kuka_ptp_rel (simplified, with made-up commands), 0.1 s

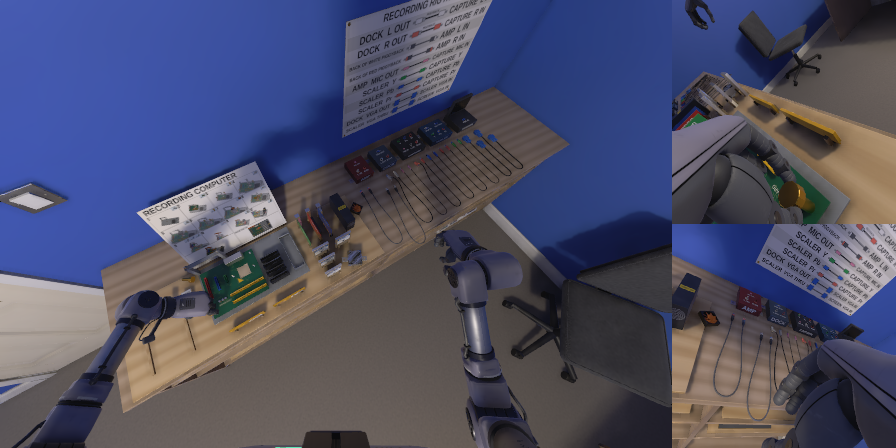R joints -7 18 124 14 -78 9, 433 -330 247, 0 0 -100, 100 2 0, 32, tips 15 23 124, 23 70 125, 5 70 126, -13 70 122, -33 70 109. L joints -20 48 90 88 -67 -95, 263 447 73, 1 0 -100, -18 98 0, 9, tips 14 -30 124, 22 -64 125, 5 -45 63, -12 -42 56, -28 -40 51. Torso joints 776. Base. Head 0 66. Camera 220 0 926, 41 0 -91, 0 -100 0

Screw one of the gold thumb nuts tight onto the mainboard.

R: GRIP(31.9)
L: PTP_REL {A1 0.34, A2 -0.20, A3 -0.11, A4 -0.35, A5 -0.73, A6 -0.74}
L: GRIP(0.0)
L: SET_thumb({thumb_x -1.4, thumb_y 4.3, thumb_z 1.1})
L: SET_index({index_x 0.5, index_y -4.8, index_z 1.0})
L: SET_middle({middle_x 0.0, middle_y 1.1, middle_z 0.6})
L: SET_little({little_x -0.2, little_y 1.2, little_z 1.2})
